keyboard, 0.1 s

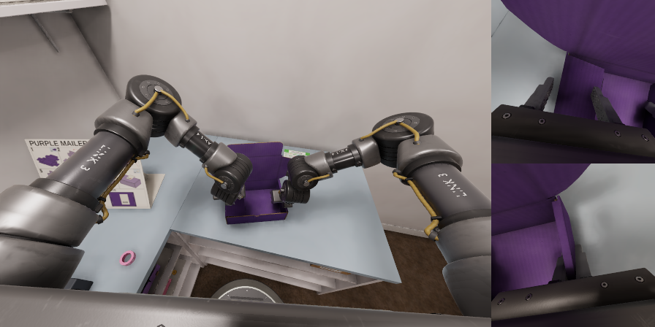R 151 639 370, -4 91 41, 100 0 9, 9. L -61 585 358, -4 88 47, 100 0 9, 66. Base. Head 3 48. Camera 661, 0 74 67, 100 0 0

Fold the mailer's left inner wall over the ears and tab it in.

R> x9 L> a1 f6 x16
